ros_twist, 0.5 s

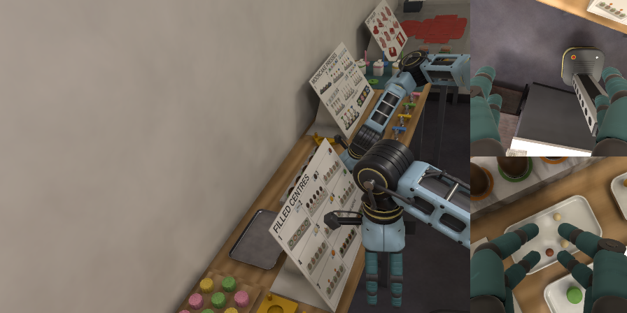R 489 -285 912, 38 -33 -86, -67 -75 0, 20, tips 19 -18 131, 19 18 131, -19 18 131, -19 -18 131. L 394 380 1225, 0 0 -100, 0 -100 0, 112, tips 19 66 131, 19 -66 131, -19 -66 131, -19 66 131. Base. Camera 427 865 1823, 30 -77 -56, -95 -23 -19

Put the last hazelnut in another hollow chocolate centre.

right_twist: {linear: {x: 0.002, y: -0.003, z: -0.040}, angular: {x: 0.00, y: 0.02, z: -0.02}}
right_gripper: {position: 0.020}
right_thumb: {thumb_x: 0.000, thumb_y: 0.000, thumb_z: 0.000}
right_index: {index_x: 0.000, index_y: 0.000, index_z: 0.000}
right_middle: {middle_x: 0.000, middle_y: 0.000, middle_z: 0.000}
right_ring: {ring_x: 0.000, ring_y: 0.000, ring_z: 0.000}
left_twist: {linear: {x: 0.000, y: -0.001, z: 0.000}, angular: {x: 0.00, y: 0.00, z: 0.00}}
left_gripper: {position: 0.112}
left_thumb: {thumb_x: 0.000, thumb_y: 0.000, thumb_z: 0.000}
left_index: {index_x: 0.000, index_y: 0.000, index_z: 0.000}
left_middle: {middle_x: 0.000, middle_y: 0.000, middle_z: 0.000}
left_ring: {ring_x: 0.000, ring_y: 0.000, ring_z: 0.000}
cmd_vel: {linear: {x: 0.000, y: 0.000}, angular: {z: 0.000}}
